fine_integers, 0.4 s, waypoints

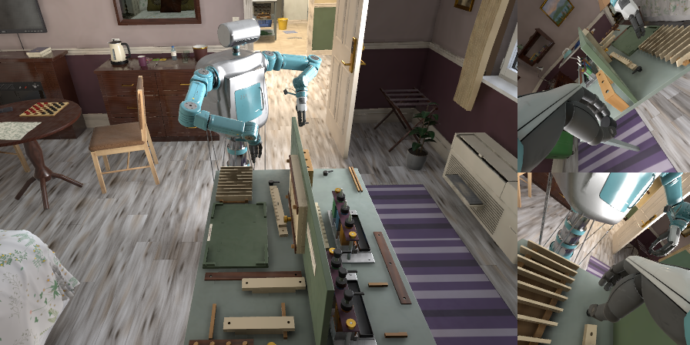R 383 -225 161, 1 0 -100, -43 90 -1, 40, tips 15 19 124, 21 74 125, 4 75 125. L 357 168 213, 0 0 -100, -77 64 0, 21, tips 15 -30 124, 21 -66 125, 4 -66 125. Base. Camera 1462 -1318 1050, -59 61 -54, 73 69 -2
38290,-22463,16094,-6932,30523,-121,4027,1498,1924,12417,2130,7440,12506,449,7462,12544,35679,16798,21285,-13276,28471,-63,2144,1545,-2952,12400,2125,-6554,12488,395,-6638,12484,0,0,0

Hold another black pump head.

36964,-21423,15200,-11885,28939,-731,4008,1510,1898,12420,2128,7511,12523,449,7379,12495,35846,17085,21451,-13292,28464,-33,669,1613,-3626,12199,2083,-6243,12420,409,-6388,12412,-2,7,0
